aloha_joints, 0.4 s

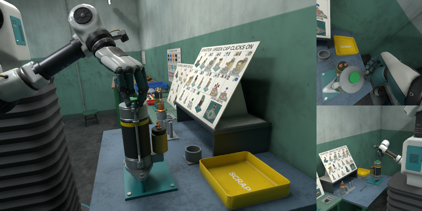R joints 19 36 101 9 -92 45, 484 -488 253, 2 -2 -100, 69 -72 3, 16, tips 15 32 125, 24 63 125, 6 63 125, -10 40 66, -21 40 59. Torso joints 446. Base. Camera 460 -960 361, 17 95 -25, 98 -20 -7
[0.336, 0.636, 1.767, 0.158, -1.609, 0.794, 0.16, 0.015, 0.032, 0.125, 0.024, 0.063, 0.125, 0.006, 0.063, 0.125, -0.010, 0.040, 0.066, -0.021, 0.040, 0.059, 0.446, 0.000, 0.000, 0.000]

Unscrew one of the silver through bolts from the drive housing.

[0.333, 0.635, 1.764, 0.156, -1.605, 0.794, 0.03, 0.015, 0.039, 0.124, 0.024, 0.056, 0.125, 0.006, 0.056, 0.126, -0.010, 0.040, 0.066, -0.021, 0.040, 0.059, 0.446, 0.000, 0.000, 0.000]
